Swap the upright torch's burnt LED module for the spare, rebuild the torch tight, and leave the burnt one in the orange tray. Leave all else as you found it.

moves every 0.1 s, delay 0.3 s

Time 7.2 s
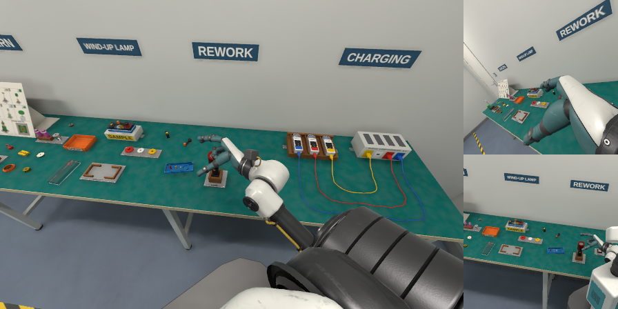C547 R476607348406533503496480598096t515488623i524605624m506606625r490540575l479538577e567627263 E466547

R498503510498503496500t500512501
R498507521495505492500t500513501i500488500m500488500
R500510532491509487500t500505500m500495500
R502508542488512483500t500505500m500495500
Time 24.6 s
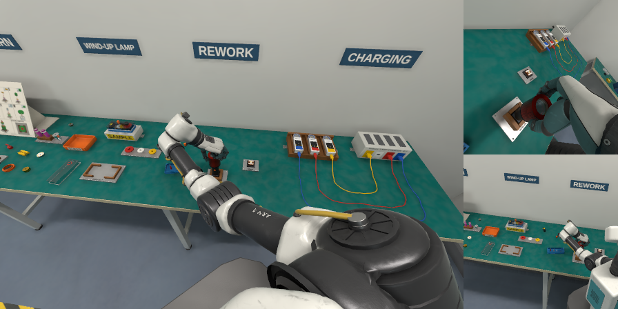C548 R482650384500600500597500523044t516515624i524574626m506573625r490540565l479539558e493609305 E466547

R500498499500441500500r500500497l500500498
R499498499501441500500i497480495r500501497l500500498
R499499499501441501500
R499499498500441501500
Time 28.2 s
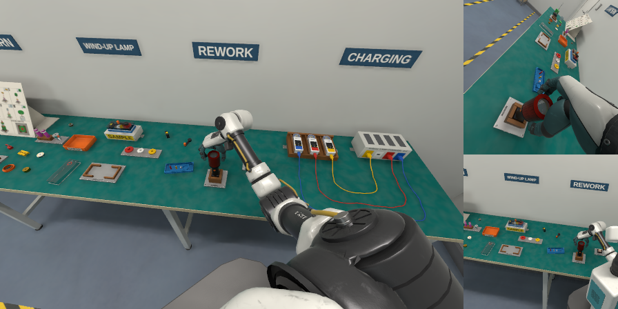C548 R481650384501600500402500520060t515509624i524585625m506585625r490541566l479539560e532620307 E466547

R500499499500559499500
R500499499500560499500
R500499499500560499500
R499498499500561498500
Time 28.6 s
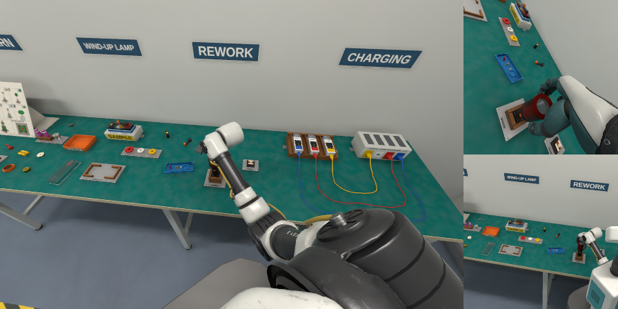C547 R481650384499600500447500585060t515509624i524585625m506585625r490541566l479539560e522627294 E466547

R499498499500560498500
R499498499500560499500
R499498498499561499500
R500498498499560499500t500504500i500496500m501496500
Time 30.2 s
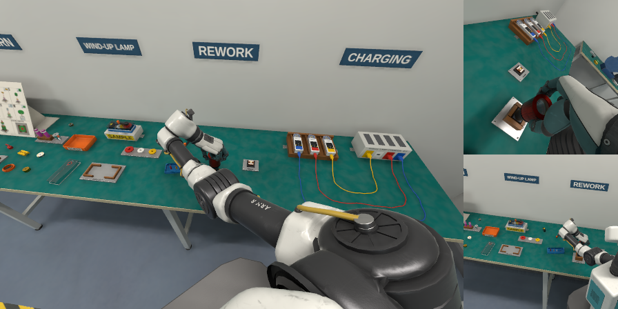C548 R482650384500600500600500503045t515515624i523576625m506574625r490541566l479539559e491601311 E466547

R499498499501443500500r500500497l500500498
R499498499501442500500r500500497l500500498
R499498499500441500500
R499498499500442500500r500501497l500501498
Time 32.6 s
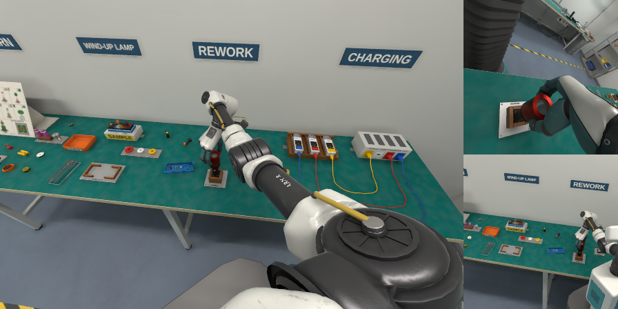C548 R481650383500600500437500423047t515514625i524577625m505576625r490543556l478542551e511590329 E466547

Rt501501500r500500502l501499503
R500498498501502500500r500500502l501498504
R500498498501511500500t500502500
R501498499500521500500r500500502l500499504
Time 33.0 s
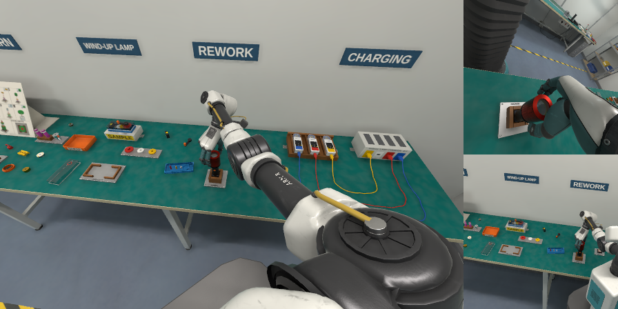C548 R481650383500600500438500422063t515507624i524584625m506584625r490541561l478541554e510589329 E466547

R501499499500532500500r500500502l500500502
R500498498500538500500r500500502
R500499498500543500500r500500502
R499498499500550500500
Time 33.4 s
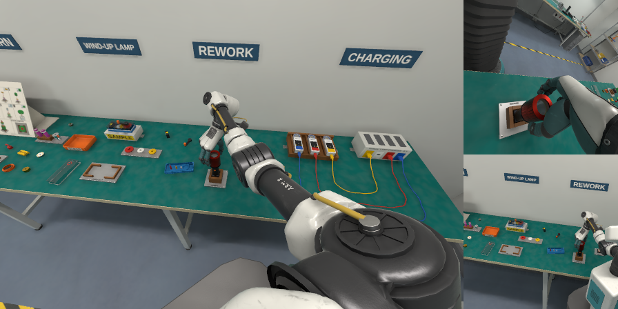C548 R481650383500600500431500428061t515509624i524584625m506585625r490541563l479539558e514596327 E466547

R499498499500556500500
R499498499500559500500
R500498499501560501500
R499498499501559501500
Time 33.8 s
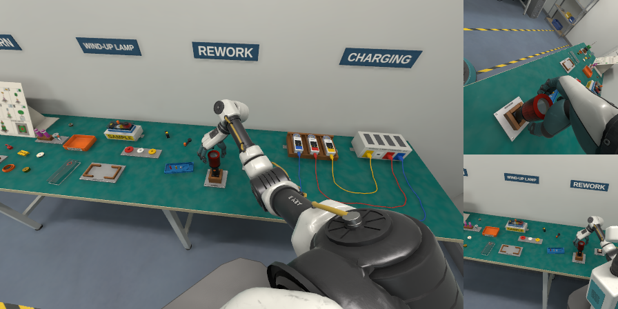C548 R481650384501600500402501480060t515509624i524584625m506585625r490541565l478539559e527611317 E466547

R499499499500559500500
R499498499500559500500
R500499499500560499500
R500499499500559499500
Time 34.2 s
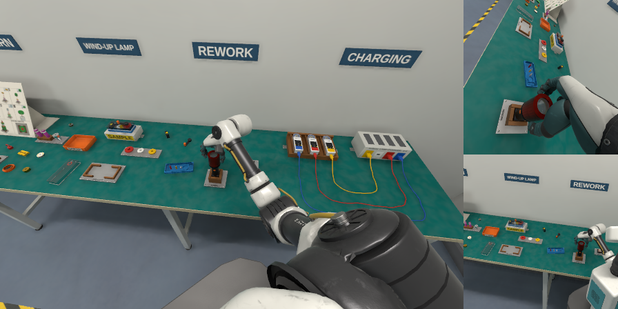C548 R481650384500600500417500555060t515509624i524584625m506585625r490541565l478539559e531623302 E466547

R500499499500559499500
R500499499500559499500
R499499499500560499500
R499499499499559498500
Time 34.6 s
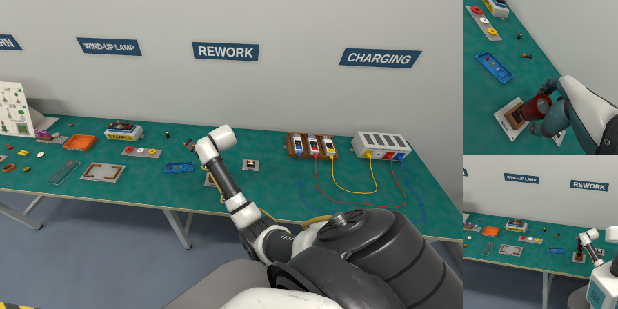C547 R481650384499600500481500598060t515509624i524584625m506585625r490541565l478539559e516627291 E466547

R499498499499559499500
R499498498499559499500
R500497498500556499500
R500497498500548499500
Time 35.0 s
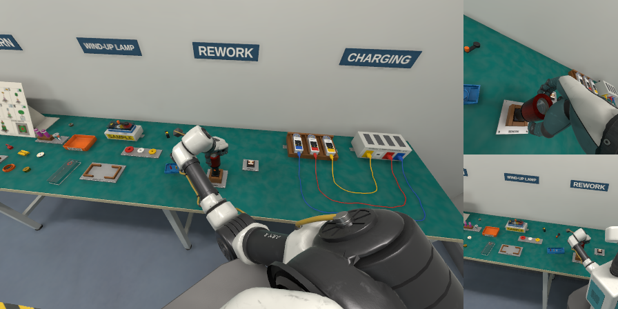C547 R482650384499600500556501583060t515509624i524584625m506585625r490541565l478539559e502621293 E466547

R501497498500536499500t500506500i500495500m500495500
R501497497500522500500
R500497498500511500500t500505500i500495500m500495500
R500498498500505500500t500499500i500495500m500495500
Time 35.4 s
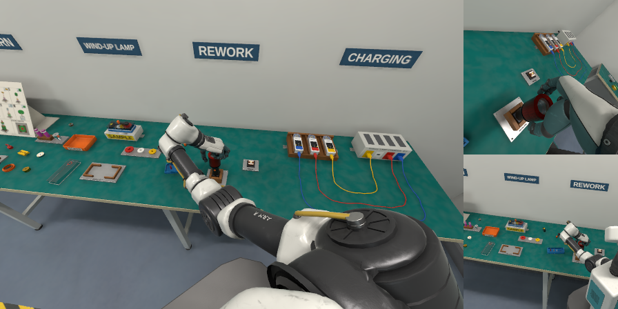C548 R482650384500600500597500524060t515509624i524584625m506585625r490541565l478539559e493607306 E466547

R500498499500501500500t500499500i500495500m500495500
R500498499500499500500i500495500m500495500
R499498499500496500500i500495500m500495500
R499498499500491500500i500501500m500495500
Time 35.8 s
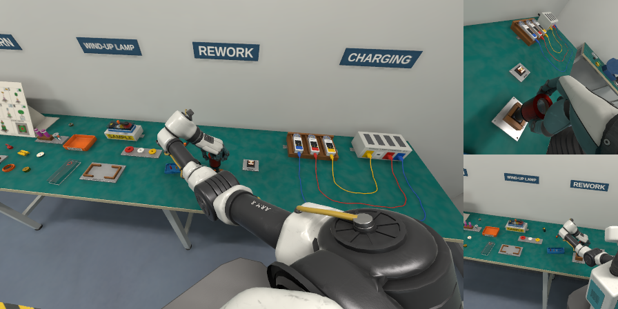C548 R482650384500600500600500503049t515514624i524578625m506578625r490541565l478539559e491601311 E466547

R499498499500483500500t500503500i500499500m500499500
R499499499500472500500t500512499i499495499m500497499r500500499l501501499
R499499499500461501500t501521497i499490498m500493497r500500497l501501497
R499499498500450501500t501523497i499489498m500490497
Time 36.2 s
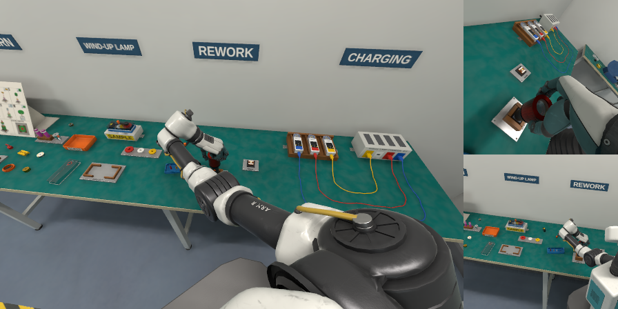C548 R482650384500600500600500508047t515512624i524574626m506573625r490541565l478539559e491603310 E466547

R500498499500444500500r500500497l501500497
R500498499501440500500t500522496i499488498m500488497r500500497
R500499499501440500500l500500498
R499499498501440500500r500500497l500500498
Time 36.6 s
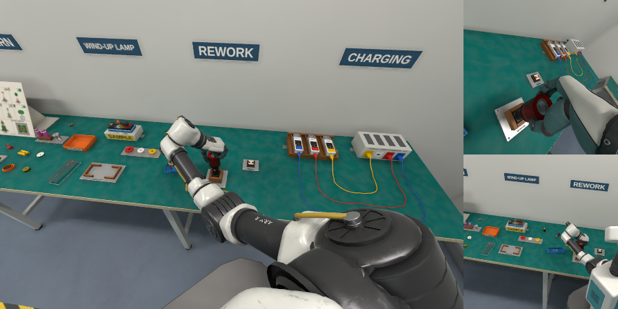C547 R482650384499600499585501553043t516515624i524574625m506573625r490541563l479540557e496614300 E466547

R499499498500440500500
R499499499500439500500r500501497l500501498
R499499499500439500500
R499499498500440500500
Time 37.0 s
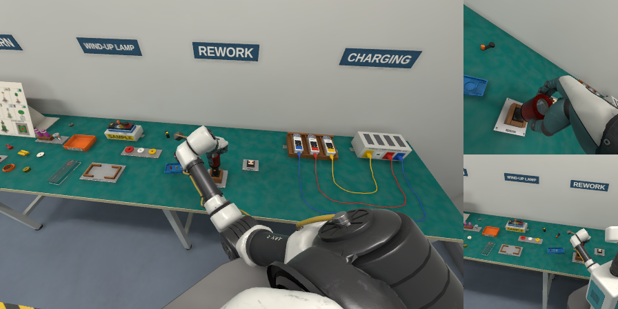C547 R481650385500600500522500598043t515515624i524574625m506573625r490540560l479540554e507625290 E466547

R499499498500440500500r499501499l500501499
R499499498499440500500
R500499498499440500500
R500499497499440500500t501522496r500501499
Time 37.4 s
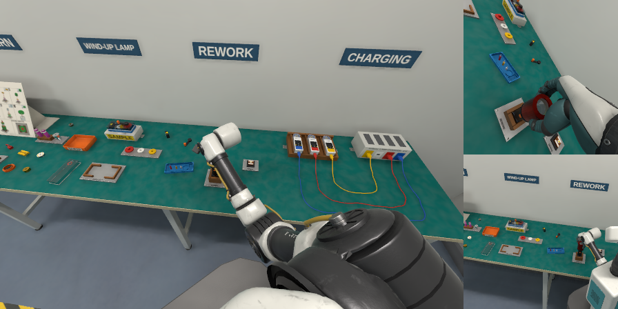C547 R481650385500600500444500583043t515515624i525574625m506573625r490541557l479541552e524626295 E466547

R500499497499440500500
R500498498499442500500
R501498498499446500500
R501498498499456500500
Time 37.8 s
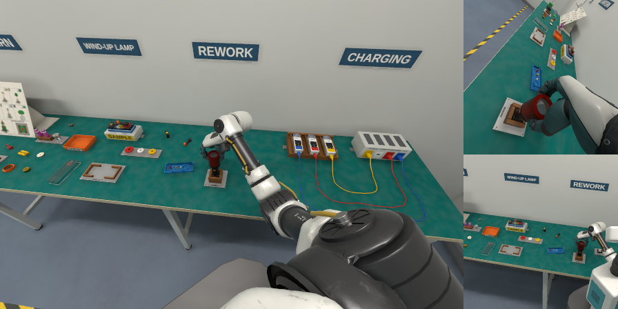C548 R480650384501600501404500528043t515515624i525574625m506573625r490542557l478541551e531618309 E466547

R501497497499467500500
R501493497500482500500
R501488497
R500485498
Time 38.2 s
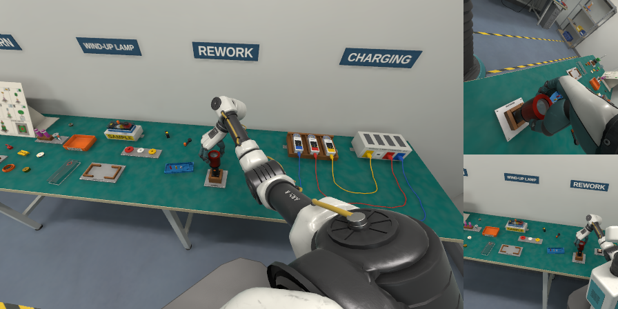C548 R481650384500600500413500450043t515515624i525574625m506573625r490543556l478542551e520603323 E466547

R500485498
hold
hold
hold
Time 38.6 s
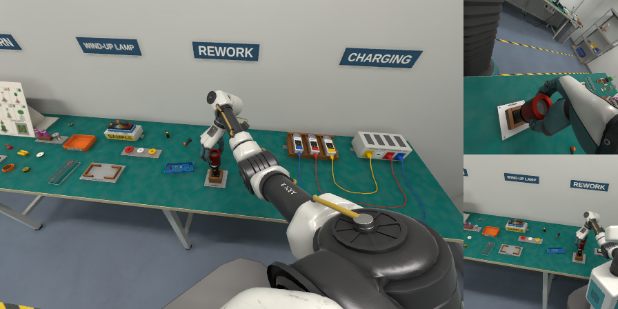C548 R481647383500600500423500437043t515515624i525574625m506573625r490543556l478542551e517599325 E466547

hold
R500497498
R500496497
R500496497
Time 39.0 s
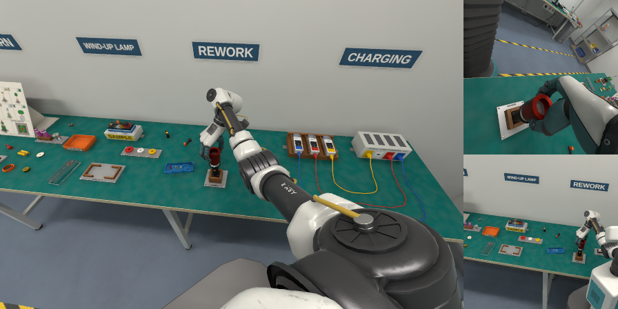C548 R481645383500600500422500437043t515515624i525574625m506573625r490543556l478542551e517599325 E466547

hold
hold
R500494498
R500490498500501500500
